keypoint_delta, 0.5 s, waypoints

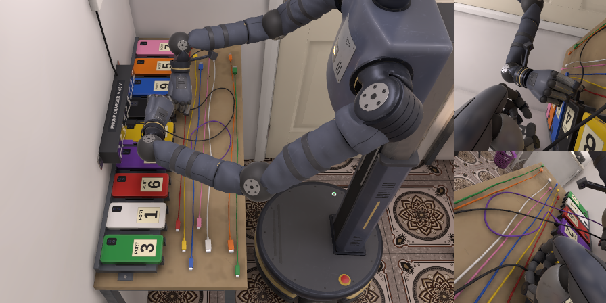R -139 1121 958, -10 99 2, 8 3 -100, 0, tips 19 41 107, 19 53 108, 7 45 62, -10 43 56, -22 42 51. L -210 1022 883, -39 62 68, -50 49 -72, 1, tips 17 -35 107, 18 -59 108, 6 -43 74, -10 -40 66, -21 -39 59. Base. Camera 1144, 0 82 58, 100 0 0

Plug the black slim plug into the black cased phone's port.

R490501500500501499500501499t502522484i505480485m500500500r499499500l500500500 L499501500498501497502497503t500501500i500500501m500500500r500500499l500500499 B500500500
